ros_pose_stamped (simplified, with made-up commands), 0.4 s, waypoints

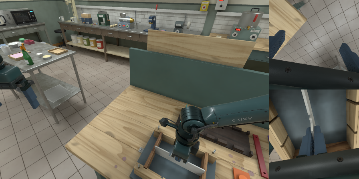R 369 -168 93, 0 -1 -100, 87 -50 0, 4. L 421 371 316, 1 0 -100, 0 100 0, 110. Base. Head 0 36. Camera 117 0 593, 81 0 -59, 0 -100 0
right_pose: {position: {x: 0.3690, y: -0.1675, z: 0.0930}, orientation: {x: 0.865, y: 0.502, z: -0.004, w: 0.003}}
right_gripper: {position: 0.0035}
left_pose: {position: {x: 0.4214, y: 0.3708, z: 0.3158}, orientation: {x: -0.001, y: 1.000, z: -0.001, w: 0.004}}
left_gripper: {position: 0.1100}
base: {forward: 0.0000, left: 0.0000, turn_left: 0.000}
head: {pan: -0.002, tilt: 0.628}

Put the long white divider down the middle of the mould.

right_pose: {position: {x: 0.3690, y: -0.1675, z: 0.0730}, orientation: {x: 0.867, y: 0.498, z: -0.003, w: -0.002}}
right_gripper: {position: 0.0004}
left_pose: {position: {x: 0.4215, y: 0.3709, z: 0.3166}, orientation: {x: -0.001, y: 1.000, z: -0.001, w: 0.000}}
base: {forward: 0.0002, left: 0.0007, turn_left: 0.000}
